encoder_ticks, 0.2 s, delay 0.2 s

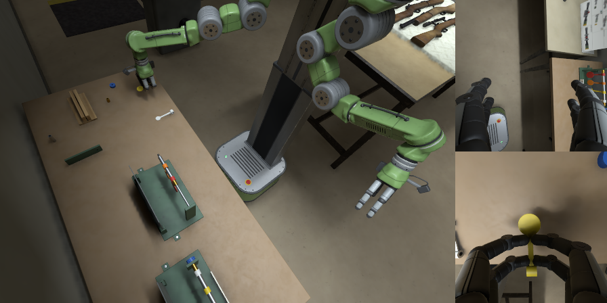R joints 31 6 54 20 29 -96 91, 488 -444 49, 0 0 -100, -6 -100 0, 2, tips 19 -10 129, 18 8 129, -18 9 130, -18 -9 130. L joints 85 -38 78 76 65 -119 138, 218 588 261, 43 27 -86, 90 -13 41, 126, tips 18 74 147, 18 -74 147, -18 -74 147, -18 74 147. Torso joints 843. Base. Camera 806 427 948, -40 -33 -86, -77 62 12
2403,2113,2665,2277,2378,958,3088,2,19,-10,129,18,8,129,-18,9,130,-18,-9,130,3017,1621,2938,2914,2783,695,3621,126,18,74,147,18,-74,147,-18,-74,147,-18,74,147,843,0,0,2048

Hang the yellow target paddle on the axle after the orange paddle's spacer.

2416,1971,2774,2376,2409,933,2910,0,19,-3,125,18,-3,123,-18,-4,122,-18,5,122,3017,1622,2938,2913,2783,696,3621,126,18,74,147,18,-74,147,-18,-74,147,-18,74,147,843,0,0,2048
